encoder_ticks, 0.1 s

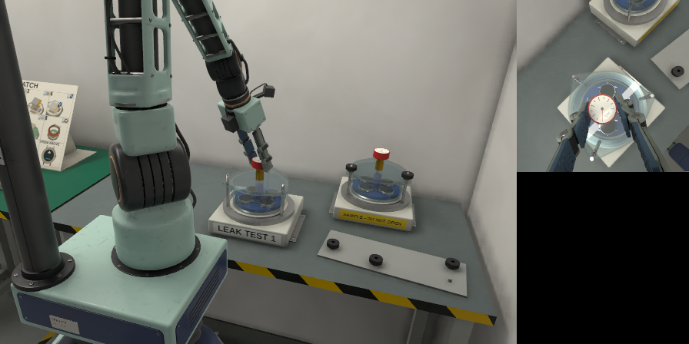R joints -45 5 -47 134 -20 23 47, 447 -61 1035, 35 -21 -91, -52 -85 -1, 42. Torso joints 394. Base. Camera -475 -323 1437, 87 25 -41, 29 -96 3
1535,2109,1511,3569,1823,2309,2585,42,394,0,0,2048

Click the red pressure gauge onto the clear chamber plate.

1534,2109,1510,3572,1821,2307,2589,60,394,0,0,2048
